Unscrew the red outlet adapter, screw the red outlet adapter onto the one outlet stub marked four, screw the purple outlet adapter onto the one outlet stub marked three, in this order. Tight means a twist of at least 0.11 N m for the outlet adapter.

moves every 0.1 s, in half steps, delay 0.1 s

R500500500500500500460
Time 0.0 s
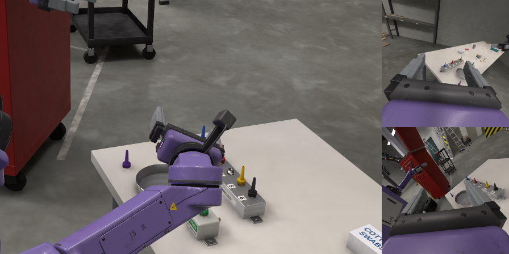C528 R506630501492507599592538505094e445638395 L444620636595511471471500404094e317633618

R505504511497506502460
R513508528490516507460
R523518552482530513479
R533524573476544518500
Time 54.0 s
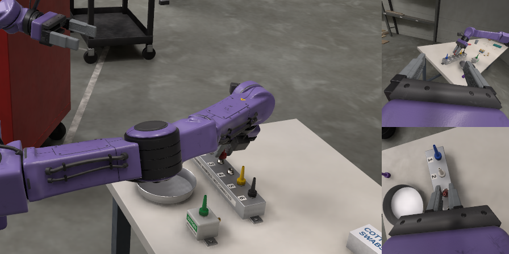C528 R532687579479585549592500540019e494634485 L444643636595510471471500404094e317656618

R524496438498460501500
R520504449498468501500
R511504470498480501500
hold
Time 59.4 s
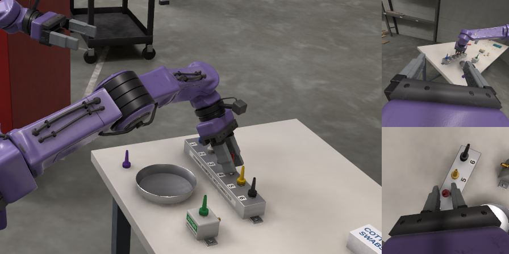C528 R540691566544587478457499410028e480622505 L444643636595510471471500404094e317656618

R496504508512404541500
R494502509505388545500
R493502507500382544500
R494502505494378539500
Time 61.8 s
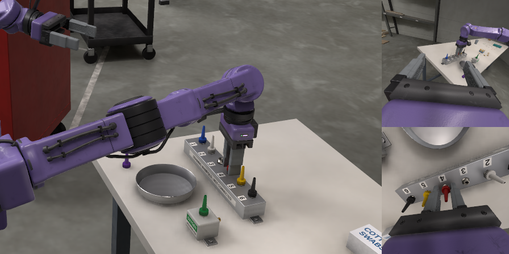C528 R538692567500600501470499595028e485631501 L444643636595511471471500404094e317656618

hold
hold
R500502503497514500472
R500502503497528500500
R501502502497546500500
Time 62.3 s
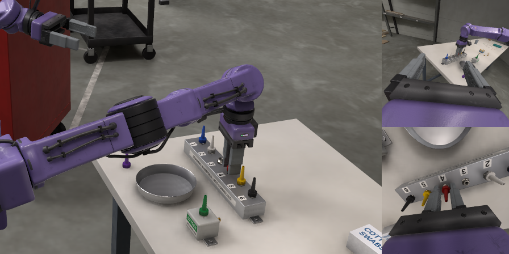C528 R537692568500600500473500596019e485632503 L444643636595511471471500404094e317656618

R501502502500564500500
R501502502500594500500
R500502500500622500500
R500502500500642500500
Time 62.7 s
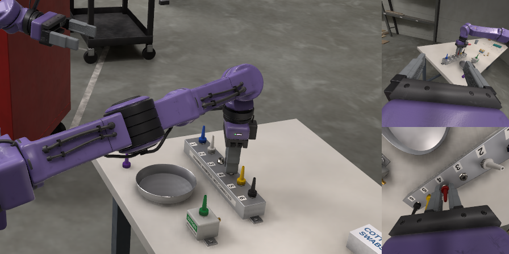C528 R537692568500600500515500599019e484632503 L444643635595510471471500404094e317656618

R500502500500648500500
R500502500500650500500
R500502500500650500500
R500502500500650500500
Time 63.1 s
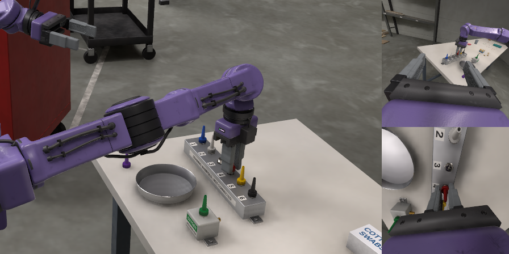C528 R538692568500600500585500553019e484632503 L444643636595510471471500404094e317656618

R500502500500650500500
R500502500500650500500
R500502500500650500500
R500502500500650500500
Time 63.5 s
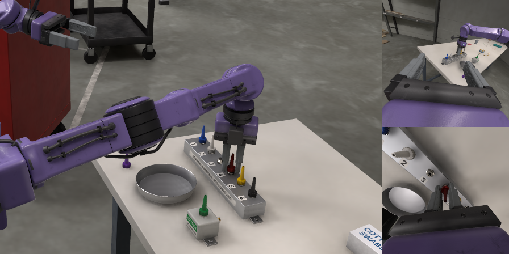C528 R538692568500600500595500468019e484633504 L444643636595511471471500404094e317656618

R500502500499650498500
R500502500499650498500e496492501
R500502500499650498500
R498502501500650500500
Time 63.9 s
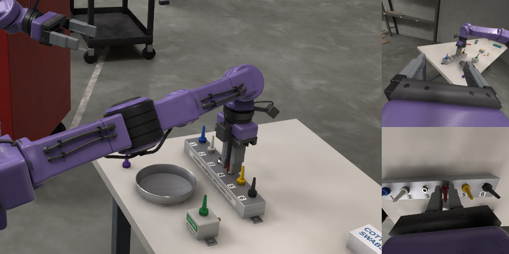C528 R538692568500600500535500406019e484632504 L444643636595511471471500404094e317655618

R498502501500650500500
R498502501500650500500
R498502501499650498500
R498502501499650498500
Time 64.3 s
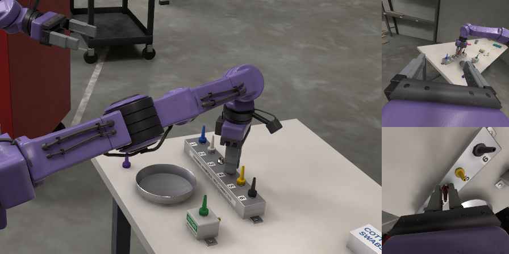C528 R538692568500600500450500413019e484632504 L444643635595511471471500404094e317655618

R498502501500650500500
R498502501500650500500
R498502501502650499500
R498502501502650499500
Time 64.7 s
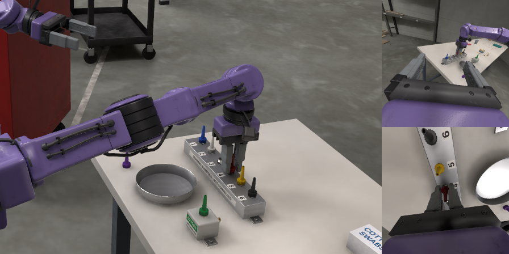C528 R538692568500600499401500484019e484632504 L444643636595511471471500404094e317655618

R500502503502646499500
R501502502500628500500
R501502502500602500500
R501502502500564500500
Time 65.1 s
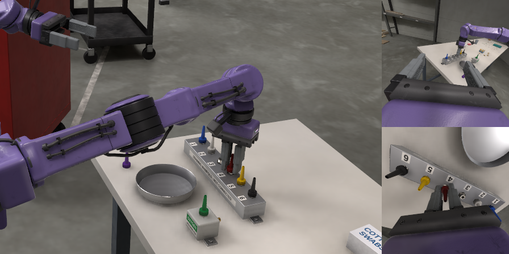C528 R538692568500600499420500561019e484632504 L444643635595511471471500404094e317655618

R501502502500532500500
hold
hold
hold
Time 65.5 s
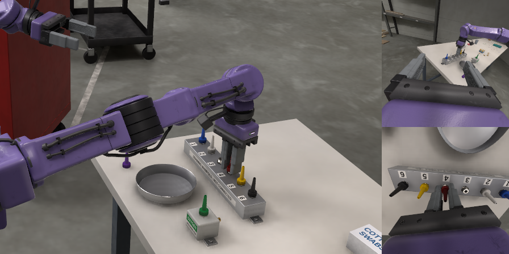C528 R537692568500600499435500576019e484632504 L444643635595511471471500404094e317655618

R501502502500474500510
R501502502500446500508
R500500500500408500500
R500498500500380500500
